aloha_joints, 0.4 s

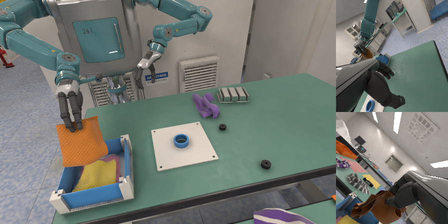R joints 91 9 -117 73 4 -54 113, 683 -16 214, 60 7 -79, 79 9 61, 0, tips 14 35 125, 21 51 126, 3 50 127. L joints 19 65 -40 136 50 -51 10, 346 185 142, 6 -6 -100, -65 76 -8, 63, tips 15 -8 124, 21 -85 125, 4 -86 125. Torso joints 366. Base. Camera 1102 175 503, -81 10 -57, 18 98 -8
[0.336, 1.143, -0.691, 2.376, 0.878, -0.882, 0.174, 0.65, 0.015, -0.008, 0.124, 0.021, -0.085, 0.125, 0.004, -0.086, 0.125, 1.585, 0.164, -2.039, 1.281, 0.073, -0.947, 1.966, 0.01, 0.014, 0.035, 0.125, 0.021, 0.051, 0.126, 0.003, 0.050, 0.127, 0.366, 0.000, 0.000, 0.000]

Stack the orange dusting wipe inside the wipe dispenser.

[0.336, 1.143, -0.691, 2.376, 0.878, -0.880, 0.174, 0.66, 0.016, -0.008, 0.125, 0.021, -0.085, 0.126, 0.004, -0.087, 0.125, 1.535, 0.043, -2.004, 1.070, 0.129, -0.965, 1.931, 0.00, 0.017, 0.060, 0.116, 0.019, 0.035, 0.119, 0.005, 0.041, 0.121, 0.366, 0.000, 0.000, 0.000]
